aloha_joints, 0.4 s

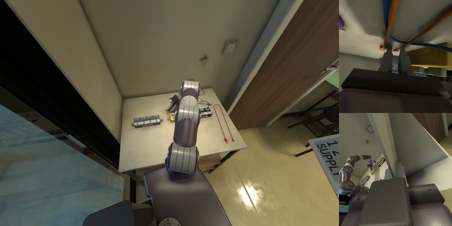R joints 41 25 11 96 -109 -92 76, 467 -264 336, 43 87 -22, 72 -48 -49, 7. L joints 60 71 7 56 147 -83 -32, 169 614 19, -71 -16 -68, 21 -98 0, 19. Torso joints 706. Base. Head 70 52. Camera -32 72 735, 21 58 -79, 94 -34 0
[1.046, 1.247, 0.122, 0.976, 2.570, -1.442, -0.561, 0.20, 0.719, 0.434, 0.188, 1.683, -1.909, -1.611, 1.329, 0.08, 0.706, 0.000, 0.000, 0.000, 1.221, 0.907]

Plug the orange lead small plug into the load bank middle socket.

[1.064, 1.228, 0.139, 1.004, 2.556, -1.414, -0.558, 0.20, 0.721, 0.435, 0.191, 1.686, -1.900, -1.619, 1.318, 0.00, 0.706, 0.000, 0.000, 0.000, 1.219, 0.908]
